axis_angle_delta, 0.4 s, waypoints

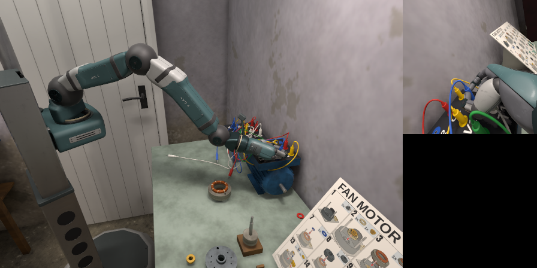R 562 -615 183, 90 -23 -37, -25 -97 -1, 1, tips 19 35 107, 18 56 109, 6 45 63. Base. Camera -112 -967 657, 56 67 -49, 75 -66 -3

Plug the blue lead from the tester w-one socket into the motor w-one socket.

position: -0.1 0.2 -0.5; rotation: -0.05 1.00 0.00 0.5; gripper: 0.0; thumb: 0.0 1.8 -1.1; index: 0.4 -1.5 -1.0; middle: 0.0 0.0 0.0
base: 0.0 0.0 0.0
